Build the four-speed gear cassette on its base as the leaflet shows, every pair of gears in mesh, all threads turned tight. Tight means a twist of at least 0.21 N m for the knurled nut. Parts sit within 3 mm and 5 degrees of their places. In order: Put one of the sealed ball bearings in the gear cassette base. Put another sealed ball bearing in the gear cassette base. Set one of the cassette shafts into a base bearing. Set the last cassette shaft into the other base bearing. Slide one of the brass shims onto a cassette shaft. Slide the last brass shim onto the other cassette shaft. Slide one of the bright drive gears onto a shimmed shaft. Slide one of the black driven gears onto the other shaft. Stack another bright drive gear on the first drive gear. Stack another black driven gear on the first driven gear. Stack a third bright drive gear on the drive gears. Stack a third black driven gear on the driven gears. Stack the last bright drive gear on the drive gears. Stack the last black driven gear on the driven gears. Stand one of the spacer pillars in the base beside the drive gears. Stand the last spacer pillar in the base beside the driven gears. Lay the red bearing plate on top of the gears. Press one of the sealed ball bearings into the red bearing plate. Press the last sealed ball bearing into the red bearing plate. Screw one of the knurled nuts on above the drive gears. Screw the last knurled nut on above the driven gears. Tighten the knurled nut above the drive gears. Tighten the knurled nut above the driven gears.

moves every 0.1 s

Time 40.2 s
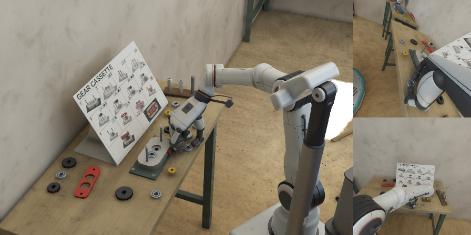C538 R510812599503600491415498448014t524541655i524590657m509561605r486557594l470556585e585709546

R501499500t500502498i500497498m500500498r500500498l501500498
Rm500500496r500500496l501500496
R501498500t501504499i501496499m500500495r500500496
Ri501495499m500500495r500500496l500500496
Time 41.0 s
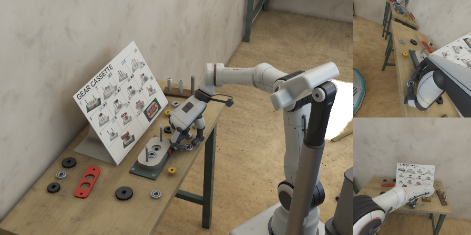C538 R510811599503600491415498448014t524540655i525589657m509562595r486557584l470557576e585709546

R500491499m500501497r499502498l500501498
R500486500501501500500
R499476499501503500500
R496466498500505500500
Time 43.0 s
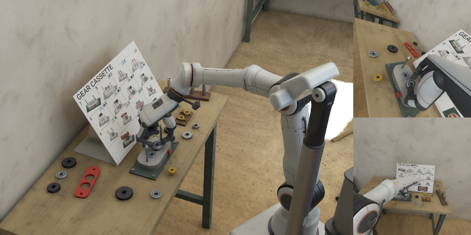C538 R481801591501600492404498472015t524540655i525589657m509564590r485561580l468559572e582708542

Rr500499502
Rt500504499m500499502
hold
hold
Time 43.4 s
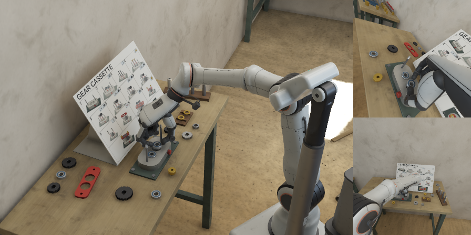C538 R481801591501600492404498472015t524540655i525589657m509563592r485560582l469558574e582708542

R500500500502500501500
R500501500504500502500
R500501499505500502500
R500502500505500501500
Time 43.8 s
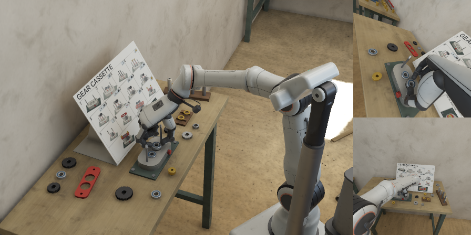C538 R481802592499600498404498471015t524540655i525589657m509563592r485560582l469558574e583708540

R501502500503500501500
R501502499
R501501499499500500500
R501501498497500499500
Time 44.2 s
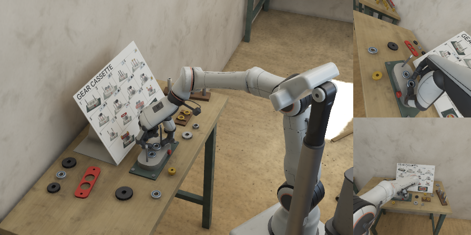C538 R481803592498600499404498471015t524540655i525589657m509563592r485560582l469558574e584708539

R501501500494500498500
R501501501492500498500
R501503502494500498500
R501504501t500505498l501500501
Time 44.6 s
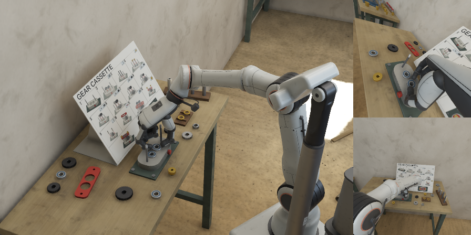C538 R481804591501599489404498471015t524540655i525589657m509563592r485560582l469558574e580709543

Ri500497499
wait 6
Rt500502499i500498499
R501499500t501500500i500499500
R501498500t500499500i500501500
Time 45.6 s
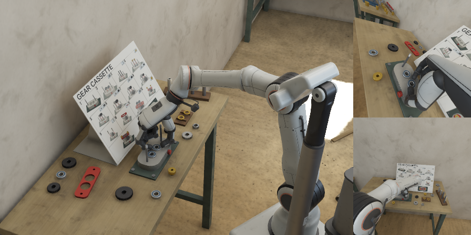C538 R481805592501599489404498471015t524540655i525589657m509563592r485560582l469558575e580709544

R501497500t500498500i500502500
R501492499t499497500i499503500
R501484500t499497500i499506500m500499506r500498504l501498503
R504472505t500499500m500500508r500498506l501498506
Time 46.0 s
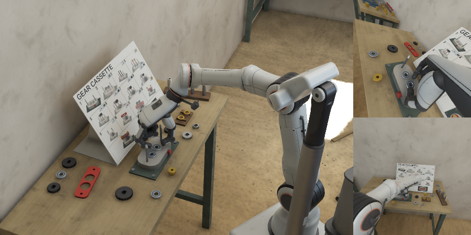C538 R481802592501599489404498472019t523537655i524593657m509562594r485559583l469557576e581709543

R508463512501500501500m500500509r500500505l500499505
R513461522m500500507r500501505l500500504
R518465532501500500500r500500503
R522473539501500500500m500500502r500500503l501500502
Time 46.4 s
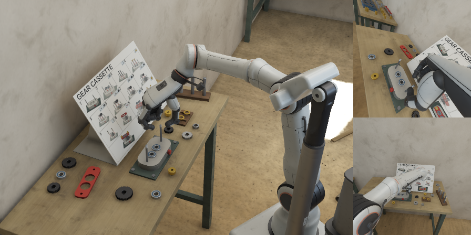C538 R486786601500600491404498472021t524537655i524596657m509562604r486559590l469556582e583709543

R524480543501500500500r500499502l501500502
R525486545501500500500m500500501r500499502
R525490547502500499500l501499502
R526494548502500499500r500499502
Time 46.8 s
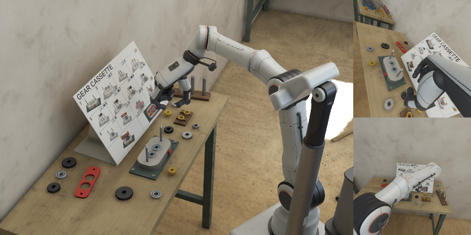C538 R496779621499600493404498472021t524537655i524596657m509562605r486558593l469556584e582711552

R526496547501499500500r500499501
R526498548501500500500
R526500547502500500500
R525502546502500500500
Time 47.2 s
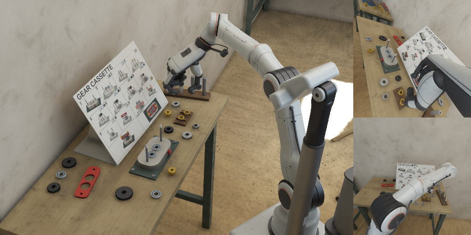C538 R506777639499600494404497471021t524537655i524596657m509562605r486557594l470555585e581717565

R526503547502500500500
R526505547502500500500
R525506546502500500500
R525508547502500499500
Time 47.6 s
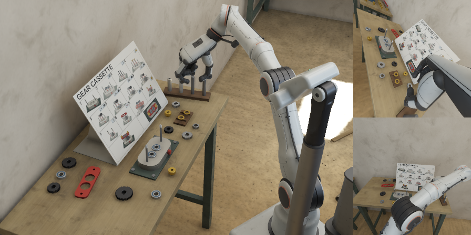C538 R518779662498600497404497471021t524537655i524596657m509562605r486557594l470555585e581727581

R525510545502500499500
R521512538502500500500
R516512530
R509512518
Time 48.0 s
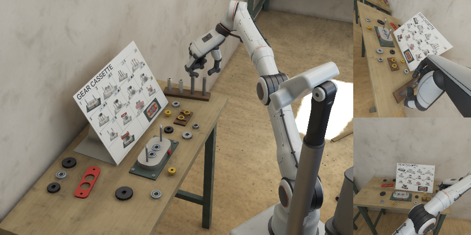C538 R528784680498600498404497471021t524537655i524596657m509562605r486557594l470555585e582744597

R504511507
R500505500501500500500
hold
hold
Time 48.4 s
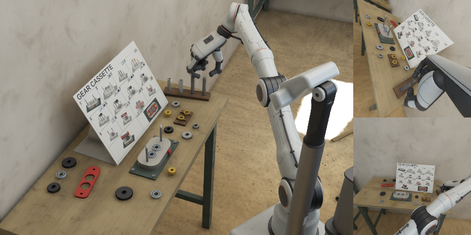C538 R529787682498600499404498471021t524537655i524596657m509562605r486557594l470555585e582746598

hold
hold
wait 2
R501504499t501505500i501495500
R501509499501501500500
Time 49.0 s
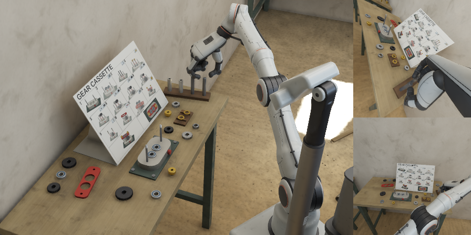C538 R529789682498600499404498471016t524540655i524593657m509562605r486557594l470555585e582745598

R501510499i501495500
R501508499t500502500i500496500
R501505499
Rt500502500
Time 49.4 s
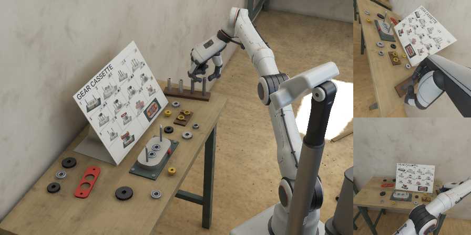C538 R529792681498600500404498472011t524543655i525589657m509562605r486557594l470555585e583742596

R500499499t500499499i500498499
Rt500502498i501496498m500500498r500500498l500501498
Rt500503500i501497500m499500500r501500500l500501500
Rt500504501i500496501m500500501r500500501
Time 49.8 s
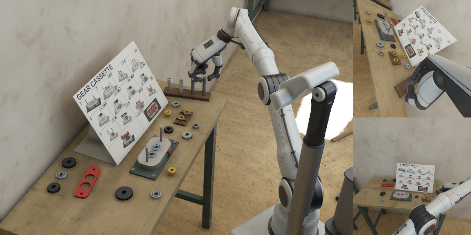C538 R529792682498600500404498472007t525546654i526586656m509562604r486557593l470556584e583742596

R501500499t500504501i500496501r500500501
Rt500503500i500495500
Rt500503500i501494500
R500499499t500499500i500499500
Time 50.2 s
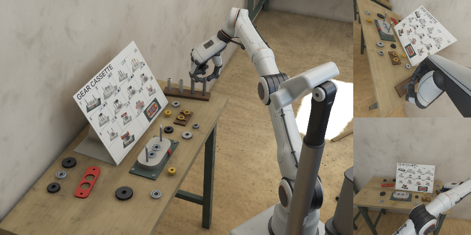C538 R529792682498600500404498472002t525548655i526581658m509562605r486557594l470556585e583742596

Rt500503498i500497497m500500499r500500499l501500499
Rt501508496i501493495m500500495r500500496l501500496
Rt501511495i502490494r500500496
R500497499i502491496m500500495r500500496l501501496
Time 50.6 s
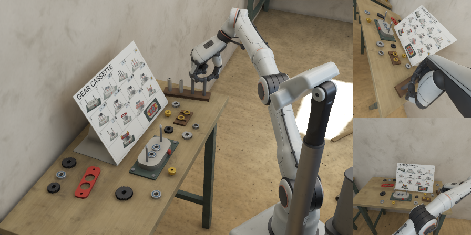C538 R529793682498600500404498472000t525550654i526580656m509562601r486557590l470556581e583742596

R500495499t501510496i502490496m500500495r500500496l501501496
R501490499r500500496
R501485498m500500496r500501496l500501497
R500481496m500500496r500501496l500501497
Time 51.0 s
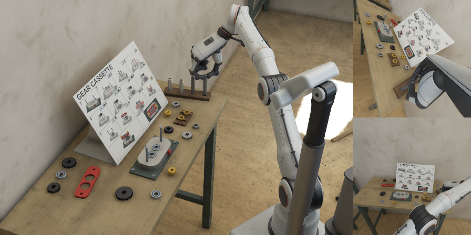C538 R529789681498600500404498472000t524550654i526580657m509562596r486557585l470557577e583743596

R497480492
R492483481500501499500m500501496r499501497l500501497
R487487471500502499500
R482489462500503500500t502510496m500501497r499502498l500501498
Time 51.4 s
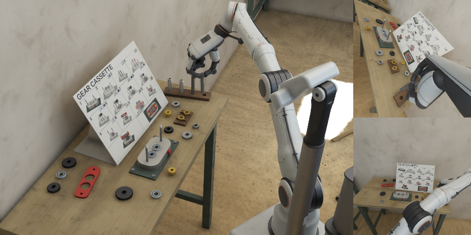C538 R526782674499600500404499473000t524550654i526580657m509563591r486558581l469559574e582734589

R479491455500504500500
R477492451500504500500
R477493450500503500500m500501500r500502498l500500499
R478494451500503501500
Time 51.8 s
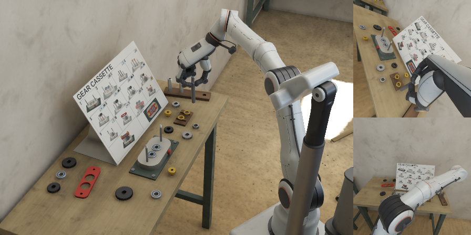C538 R516780654499600500402499479000t524550654i526580657m509563589r486560580l469559572e583718569

R479495451500503501500
R480495451500503500500
R479496451499504500500
R479496450499504501500
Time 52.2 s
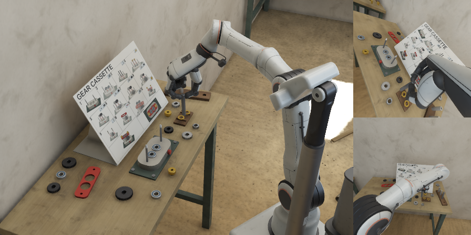C538 R506778633499600500401500484001t524550654i526580657m509564589r486561579l469559572e585710551

R481497452500503501500
R480497451500503500500
R479498450499503500500
R479498452499503501500
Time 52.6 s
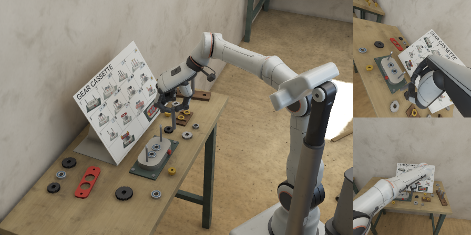C538 R496778611500600501401500489001t524550654i526580657m509564589r486561579l469559572e590706537

R478499452500503501500
R476500453500503501500
R473501455499503501500
R473503462499503501500
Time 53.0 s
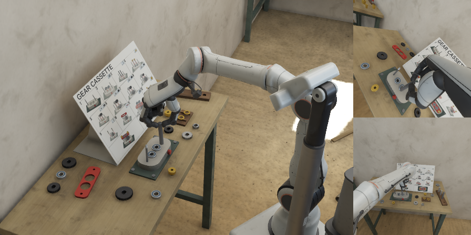C538 R485779591500600501400500495001t524550654i526580657m509564589r486561579l469559572e595706529

R475505472500503501500
R483506484
R492507494
R498506500499500501500
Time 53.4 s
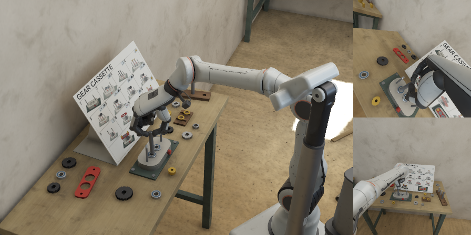C538 R477782582500600501400500497001t524550654i526580657m509564589r486561579l469559572e594706528

hold
hold
hold
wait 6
R502498501
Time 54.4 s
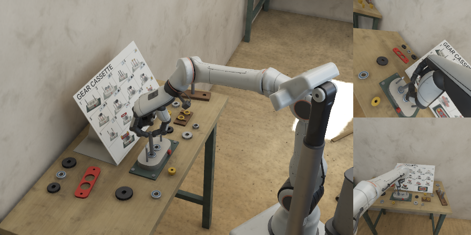C538 R477783582499600500400499497001t524550654i526580657m509564589r486561579l469559572e594706529

Rt503510496
R501499500
hold
hold
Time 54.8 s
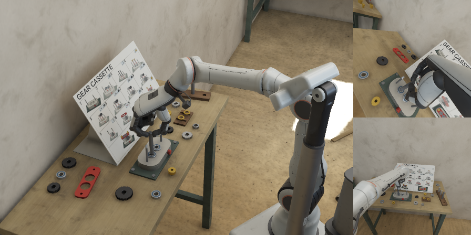C538 R477783583499600500400499497001t525550654i526580657m509564589r486561579l469559572e594706529

hold
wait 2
R502499500501500501500
R502501501502500503500
R502503500
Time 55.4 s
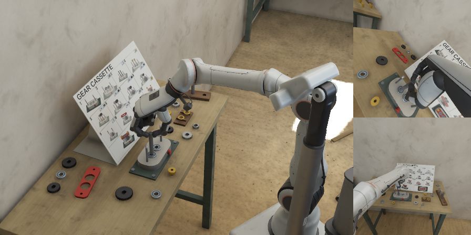C538 R477783583497600502400497497001t525550654i526580657m509564589r486561579l469559572e595706528

R502506500
R501511500500500501500
R501515500
R501513500
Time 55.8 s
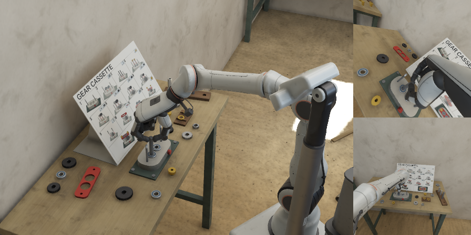C538 R477789583496600502400496497001t525550654i526580657m509564589r486561579l469559572e595706528

R501506501
R502502500
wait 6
Rt501505498i501495497
R501499500t499500500i500499500
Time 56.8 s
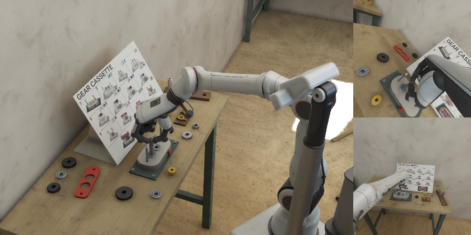C538 R477790583496600502400496497001t525550654i526580657m509564589r486561579l469559572e595706528

Rt500499500i500501500
R501497500t500498500i500501500
R501492500t501498500i500502500
R501487501t501498500i500503500
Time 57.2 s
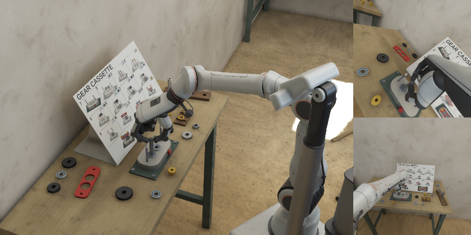C538 R477789583496600502400496497004t525548654i526582657m509564589r486561579l469559572e595706528

R502485503t500496500i499506500m500498506r500498505l501498505
R504485508t499498500m500499508
R509488520m499500508r500498510l501497508
R514491533m499500508r500498507l500499505
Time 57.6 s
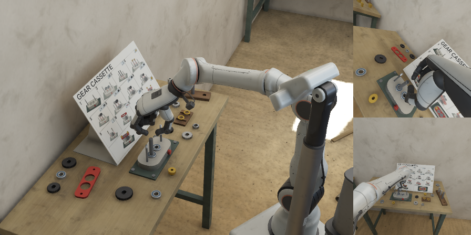C538 R478783586496600502400496497009t525545654i525588657m509563596r486559584l469557577e595706528

R517494541m500499507r500500505l500500504
R518496547500500499500m500499505r500500503l501500502
R519497549m500500503r500500503l501500502
R519497548l501500502
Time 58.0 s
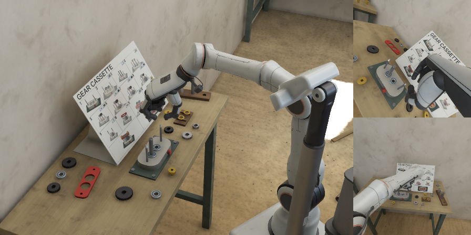C538 R486781607496600501400496497009t525545654i525588657m509562604r486558592l470556582e590706535

R520497548r500499502l500500502
R519498547500500499500
R519499547
R520500549l501499500
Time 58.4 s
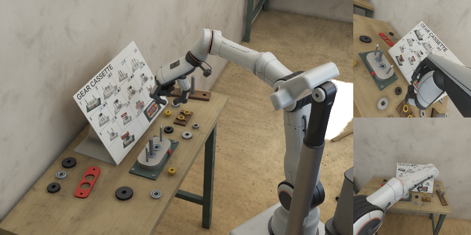C538 R495780628497600501400497497009t525545654i525588657m509562605r486557594l469556584e585709547

R520500548
R519500548
R519500547
R520501547500500499500
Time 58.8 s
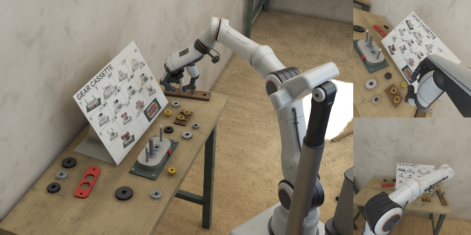C538 R503780650497600501400497497009t525545654i525588657m509562605r486557594l470555584e582715562

R519502547
R519503547
R519503546
R519504546
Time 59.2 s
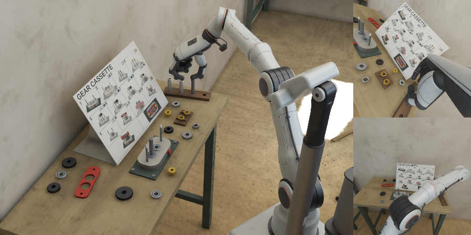C538 R512782671497600500400497497009t525545654i525588657m509562605r486557594l470555584e580726579

R516506539501500499500
R512507529
R507508517
R502508506
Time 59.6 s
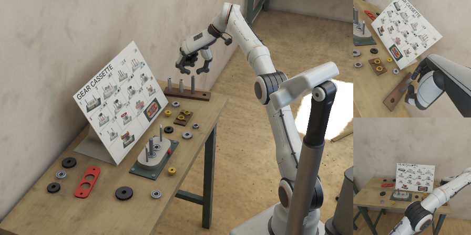C538 R517785684498600500400498497009t525545654i525588657m509562605r486557594l470555584e579739592

R500504500
hold
hold
hold
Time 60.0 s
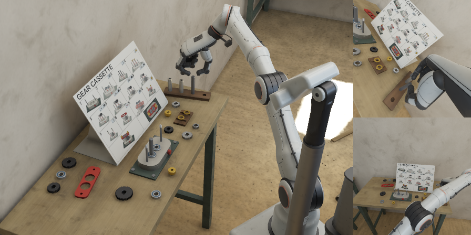C538 R517787685498600500400498497009t525545654i525588657m509562605r486557594l470555584e579739592

hold
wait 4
R500499498
hold
hold
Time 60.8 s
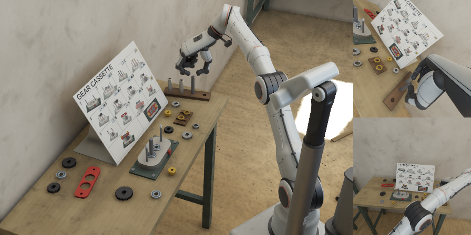C538 R517786684498600500400498497009t525545654i525588657m509562605r486557594l470555584e579738592

hold
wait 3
R500505499
R501510499499501500500
R501512499
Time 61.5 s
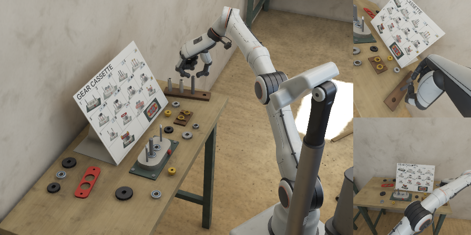C538 R517790684499600499400499498009t525545654i525588657m509562605r486557594l470555584e579738592

R501511500
R501506499
hold
R500499499
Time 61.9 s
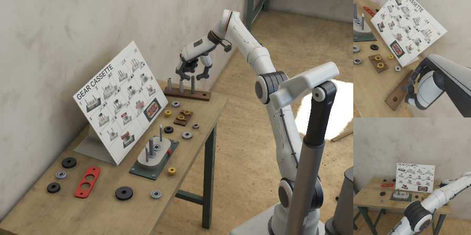C538 R517792684498600499400498498009t525545654i525588657m509562605r486557594l470555584e580737591

hold
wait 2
R501499499t500505500i500494499
R501500499
Ri501495500
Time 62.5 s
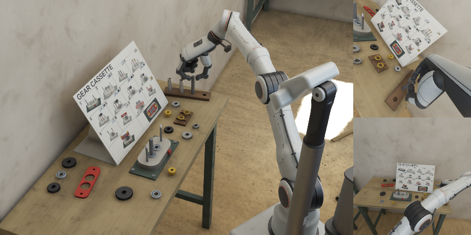C538 R517792684498600500400498498003t525548654i525584657m509562605r486557594l470555584e580737591

Rt500502500i501495500
Rt500502500i501495500
Rt500500499i500498499r500500499
Rt500504498i500496497m500500497r500501497l500501497
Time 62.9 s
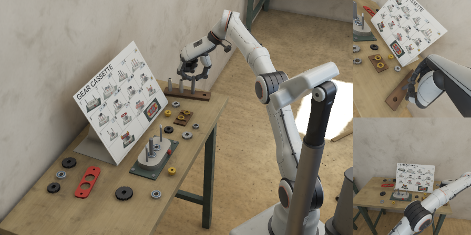C538 R517792684498600500400498498001t525549655i526581657m509562605r486557594l470555584e580737591

Rt501508496i501493495m500500495r500500496l501500496
R500497499t501509496i501492495r500500496l501501496
R500495499t501510496i502490496m500500495r500500496l501501496
R501490499m500500496r500500496l501501497
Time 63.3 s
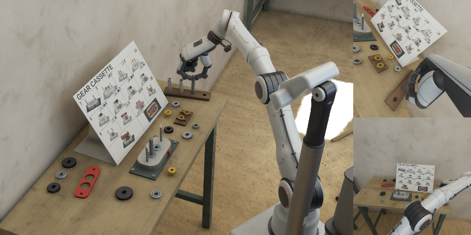C538 R517792684498600500400498498000t525550654i526581656m509562599r486557589l470556579e580738591

R501485499m500500496r500501496l500501497
R500481496t501506498i501493497m500500496r500501496l500501497
R498479491t501508497i501492496m500500496r499501496l500501497
R493481477t501509496i501491495m500500496r499501496l500501497
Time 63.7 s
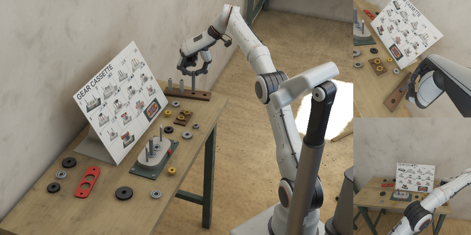C538 R517785683498600500400498498000t525550654i526580657m509562594r486558583l470558575e579737591

R488485464t501510496i502490495m500501496
R485488454t501511495i502490494r500502498l500501498
R485491451m500502498
R484492448m500501499r500502499
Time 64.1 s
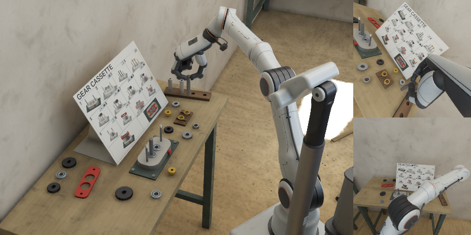C538 R511780664498600500400498498000t525550654i526580657m509564590r486559580l469559572e581722573

R486493448
R487494448
R488495447
R489496448
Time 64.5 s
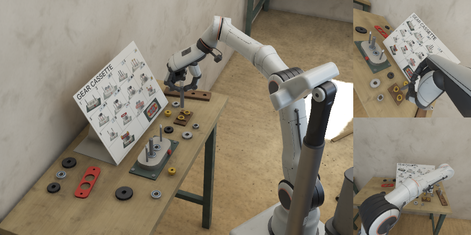C538 R504778642499600500400499498001t525550654i526580657m509564589r486560580l469559572e584712555

R489496447
R489496447
R488497447
R487498448
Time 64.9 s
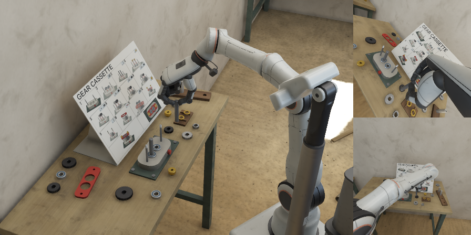C538 R499777618499600501400499498001t525550654i526580657m509564589r486560580l469559572e590707538

R484499450499500499500
R478501452
R473502457
R471504468
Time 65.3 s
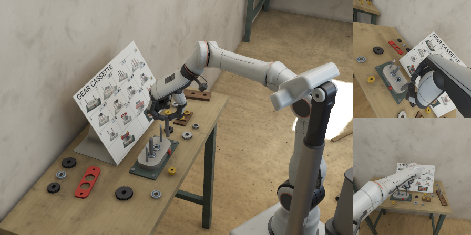C538 R489778598500600500400500498001t525550654i526580657m509564589r486560580l469559572e594706530

R473505480
R482507491
R492507498
R499504501
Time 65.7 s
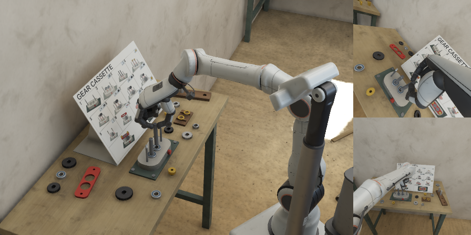C538 R481781592500600500400500498001t525550654i526580657m509564589r486560580l469559572e592706531

R501501501
hold
hold
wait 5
R502499501
